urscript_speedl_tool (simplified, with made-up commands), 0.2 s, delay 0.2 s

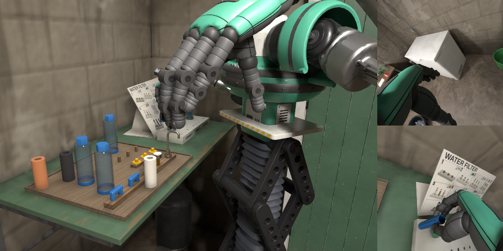R -131 334 1436, -1 100 0, -65 -1 76, 13, tips 15 31 124, 24 58 125, 6 60 125, -10 43 56, -22 42 51. L 33 80 323, 0 100 0, 90 0 43, 96, tips 15 12 123, 21 -106 124, 4 -106 125, -13 -107 122, -28 -104 102. Base. Camera 542, 0 30 95, 100 -1 0

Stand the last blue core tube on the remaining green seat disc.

right: speedl(in_tool([-0.125, 0.048, 0.042, 0.03, 0.01, 0.12]), a=5)
right: rq_move(255)
right: set_thumb([0.000, 0.000, 0.000])
right: set_index([0.000, 0.000, 0.000])
right: set_middle([0.000, 0.000, 0.000])
right: set_ring([0.000, 0.000, 0.000])
right: set_little([0.000, 0.000, 0.000])
left: speedl(in_tool([0.000, 0.000, 0.000, 0.00, 0.00, 0.00]), a=5)
left: rq_move(0)
left: set_thumb([0.000, 0.000, 0.000])
left: set_index([0.000, 0.000, 0.000])
left: set_middle([0.000, 0.000, 0.000])
left: set_ring([0.000, 0.000, 0.000])
left: set_little([0.000, 0.000, 0.000])
set_base([0.000, 0.000, 0.00])
